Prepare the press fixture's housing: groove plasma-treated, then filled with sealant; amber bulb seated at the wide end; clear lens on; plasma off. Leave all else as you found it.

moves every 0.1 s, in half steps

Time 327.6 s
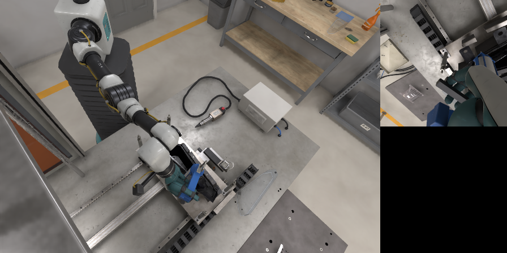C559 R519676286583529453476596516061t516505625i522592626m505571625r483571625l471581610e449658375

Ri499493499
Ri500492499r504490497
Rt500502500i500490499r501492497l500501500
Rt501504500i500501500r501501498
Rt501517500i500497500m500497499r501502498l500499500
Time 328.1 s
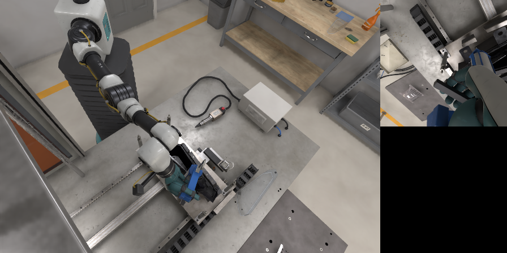C559 R519676286583529453476596516060t514502624i521582625m504571625r487573623l473587609e449658375

Rt502529498i500491499m501493498
Rt503534496i499485499m501490497r500495498l499495501
Rt502529496i499488499m501489497r500491498l499492502
Rt502527495i500488499m500485497r500492498
Rt500520497i500493499m500488498r500494499l500494501
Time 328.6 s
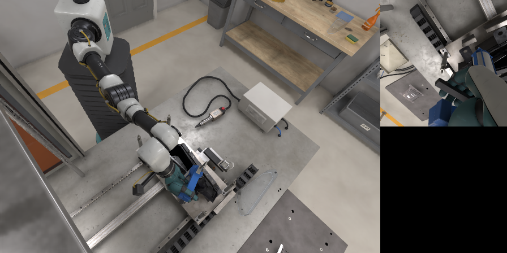C559 R519676286583529453476596516041t516516624i520575625m504568624r487574621l472588608e449658375

Rt499514498i500497500m500491499r500498500l501496501
Rt498509500i500502501m500493499
Rt499506500i501504501m500494499
Rt500504500i501504500r500498500
Rt501504500m500494498r500498500
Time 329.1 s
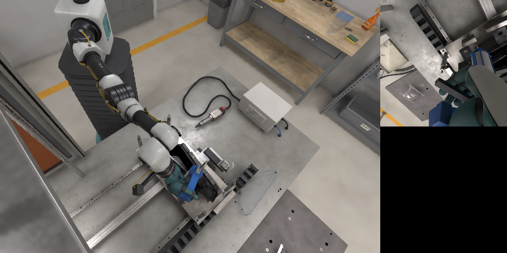C559 R519676286583529453476596516047t513512624i521579626m504570626r487575622l473589608e449658375

Rm500493498l500496501
Rt502510500i500497500m500491498r500495499l500494501
Rt502514499m500496498r500499499l500496501
Rt502514500i499495501m500502498r499492500l498488502
Ri499494500m501504498l497487502
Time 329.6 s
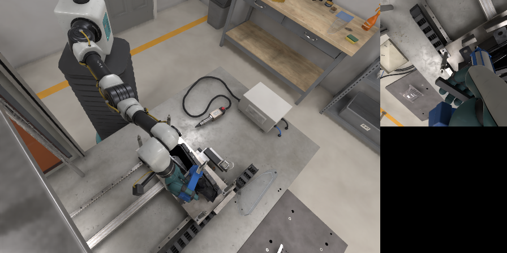C559 R519676286583529453476596516050t514511624i521580626m504572625r487576622l472588608e449658375

Rt501512500i498491500m501503498r500491500l498488502
Rt500513499i499489499m501500499l500491501
Rt499514499i500488499m500498501l501493501
Rt499515499i502489498
hold
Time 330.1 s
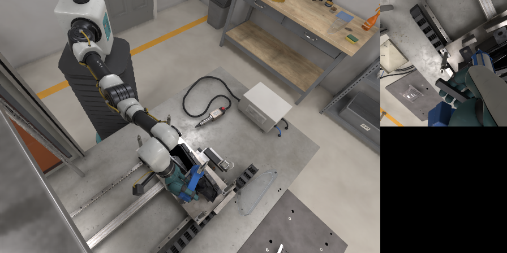C559 R519676286583529453476596516049t514510624i521576625m505572625r487573623l471584609e449658375

hold
hold
hold
Rt499506501i499504501
Rt500519500i499507501
Ri498507501
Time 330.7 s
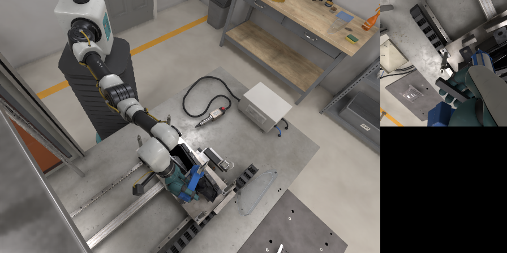C559 R519676286583529453476596516052t514510624i521580626m505572625r487574623l471584609e449658375

Rm499499500
Rt499517500i500496500m499497500r501491499
Rt499516500i501491500m499496501l501492501
Ri501492500m500494500
hold
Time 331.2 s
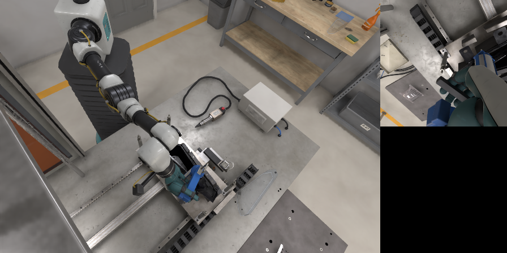C559 R519676286583529453476596516050t515512626i520581626m503572626r486574624l471584609e449658375

hold
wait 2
Ri500510500m500510501
Ri500514499
Ri500514499m501510501
Ri501514497m500510499r501489498
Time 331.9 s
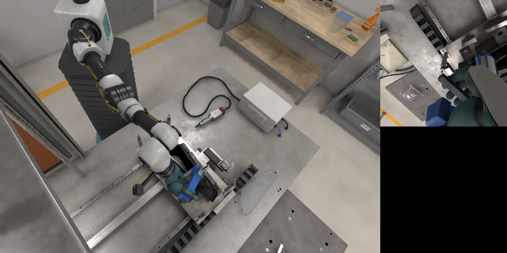C559 R519676286583529453476596516060t515514626i521595625m504582627r486576624l471584609e449658375

Ri501514497
Rt499516499i501513496m499504499
Rt499516500
Ri500506498m500499500
hold
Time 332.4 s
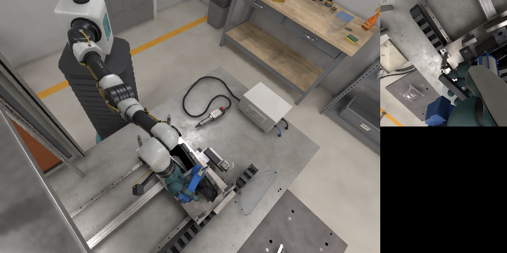C559 R519676286583529453476596516070t516515627i522611621m503588626r486576624l470584609e449658375

hold
hold
hold
R492508503505500490500
R494522495506500480500
R491534485508500475500
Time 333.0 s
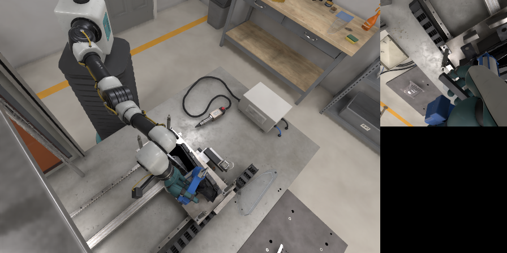C559 R520678285585525453481597516070t516515627i521613620m503587626r486577624l470585609e447661374

R488534481508502475500
R484534478508504475500
R482530482508506477500
R483516492506506482500
hold
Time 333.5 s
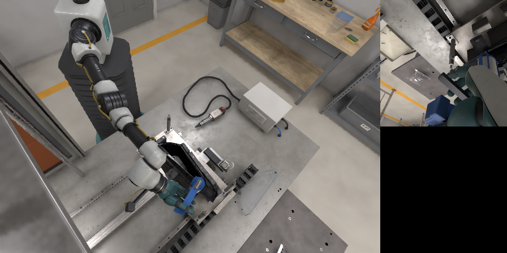C559 R518687278586510451500598519070t516515627i521613620m503587626r486577624l471585609e442664371

hold
hold
hold
R497496516506502501500
R500500520508504501500
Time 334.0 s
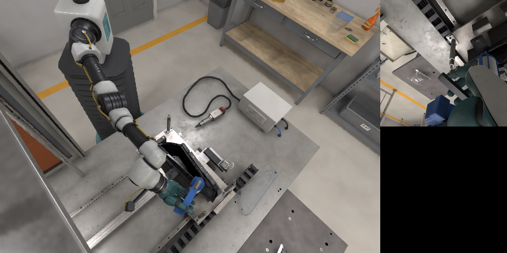C559 R518687278586510450500598519070t516515627i521613620m503587626r486577624l471585609e441665371

R506500523508504501500
R504500522508506503500
hold
R494494518
hold
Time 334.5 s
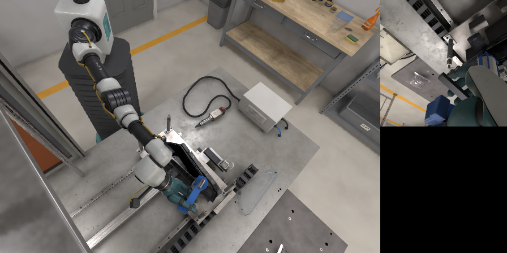C559 R521688279584513448498598522070t516515627i521613620m503587626r486577624l471585609e445662373

hold
Ri500487504m500489499
Rm499493502
Ri502486504m499491501
Ri503486502m500491500
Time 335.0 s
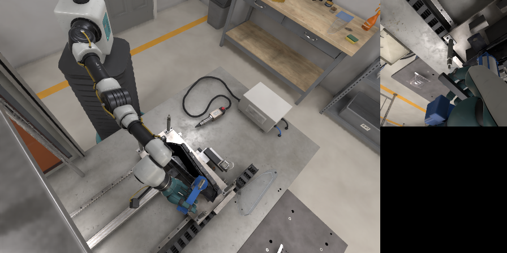C559 R521688279584513448498598522058t516515627i523598625m503578627r486577624l471585609e445662373

Ri502487502m501489499
Ri501488501m501489498
Ri501490501m501488497
Ri501491501
Rt500517499i500493501m500491498r501490499
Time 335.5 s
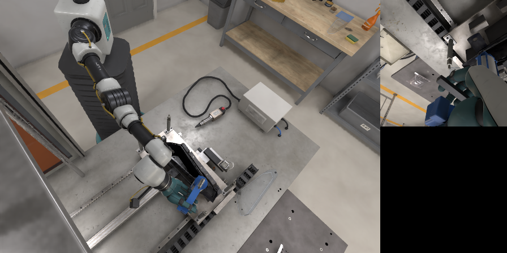C559 R521688279584513448498598522049t515514627i525584626m504571626r487574623l471584609e445662373

hold
hold
hold
Ri500504500m500510500
Ri501514499m500510501
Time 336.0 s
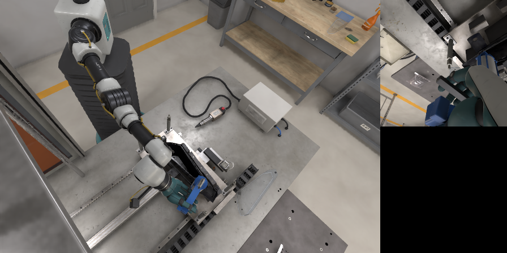C559 R521688279584514448498598522053t515514627i525587627m503575626r487575624l471584609e445662373

Ri502514498m501510500
Ri503514497m500510500
Rt499516499i504513496m500509499r501488498
Rt498515499i502513496m499505500r501487498
hold
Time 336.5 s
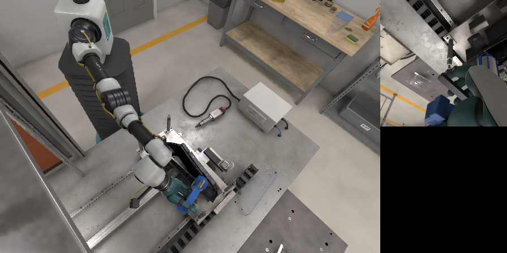C559 R521688279584513448498598522069t516515627i529610622m503588626r487577624l471585609e445662373

Rt497515499
hold
hold
R499486516500502498500
R506482519496502500500
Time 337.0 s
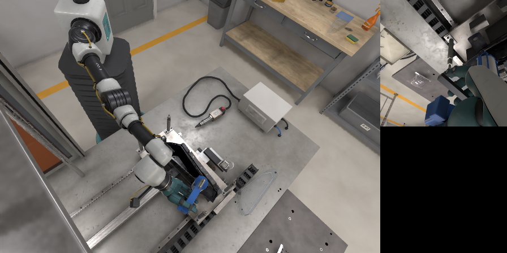C559 R522687280584513447498598521071t515515627i529612621m503588627r487577624l471585609e445663373

R506484519
R499488516
hold
hold
hold
hold
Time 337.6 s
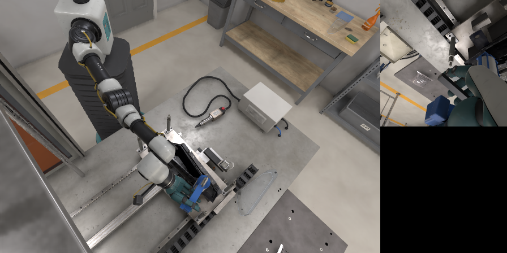C559 R523687280584512447497598519071t515515627i529612621m503588627r487577624l471585609e446664374

Ri492495503m501494499
Ri492487504m501489500
Ri495487504m500491501
Ri501486504m499491501
Ri503486502m500491500
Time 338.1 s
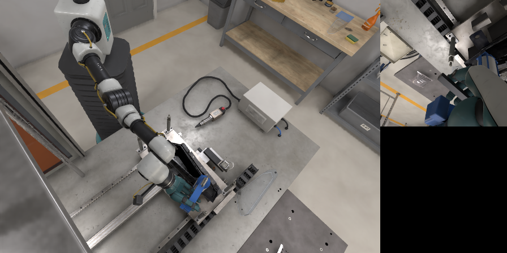C559 R523687280584512447497598519059t515514627i522598626m503577627r487577624l471585609e446664374

Ri503486502m500489499
Ri502486501m500489498
Rt500516499i502486500m500488497r501489498
Ri500486500m501487496
Rt501518499i499486499m501487496r500492499
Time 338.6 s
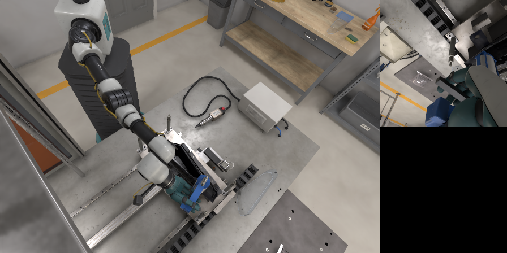C559 R523687280584512447497598519048t513512627i526581627m503569626r487573623l472584609e446664374

hold
hold
hold
Ri501508500m500508500
Ri500507501
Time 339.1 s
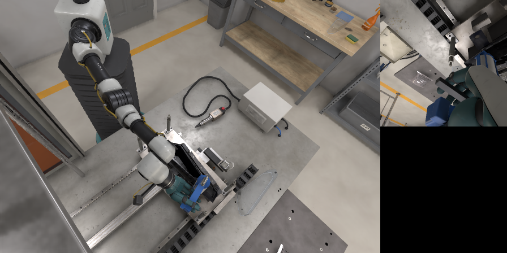C559 R523687280584512447497598519049t514513627i526583627m504571626r487574624l472584609e446664374

Ri501514499m501508499
Rt500517499i502514498m501508499r500490499
Ri503514497m500510500
Rt498515499i504513497m499509501r501488498
Ri502509497m499505501l502492501
